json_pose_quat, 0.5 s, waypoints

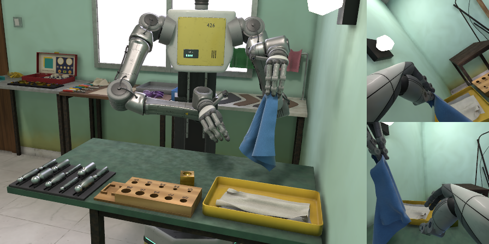R 622 59 921, 55 49 -68, 83 -42 37, 43, tips 14 21 134, 25 80 135, 6 80 135, -11 81 131. L 687 185 1092, 48 -12 -87, -84 20 -50, 0, tips 17 -41 135, 26 -53 135, 7 -53 136, -11 -51 132. Base. Camera 1780 -116 1303, -96 3 -28, 2 100 2
{"right": {"position": [0.622, 0.059, 0.921], "rotation": [0.040, -0.742, -0.538, -0.399], "gripper": 0.043, "thumb": [0.014, 0.021, 0.134], "index": [0.025, 0.080, 0.135], "middle": [0.006, 0.080, 0.135], "ring": [-0.011, 0.081, 0.131]}, "left": {"position": [0.687, 0.185, 1.092], "rotation": [0.158, -0.599, 0.758, -0.204], "gripper": 0.000, "thumb": [0.017, -0.041, 0.135], "index": [0.026, -0.053, 0.135], "middle": [0.007, -0.053, 0.136], "ring": [-0.011, -0.051, 0.132]}, "base": [0.000, 0.000, 0.000]}

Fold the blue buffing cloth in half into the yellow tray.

{"right": {"thumb": [0.013, 0.021, 0.134], "ring": [-0.011, 0.080, 0.131]}, "left": {"position": [0.687, 0.186, 1.092], "gripper": 0.001, "thumb": [0.019, -0.061, 0.128], "index": [0.022, -0.044, 0.132], "middle": [0.006, -0.047, 0.133], "ring": [-0.011, -0.052, 0.132]}}
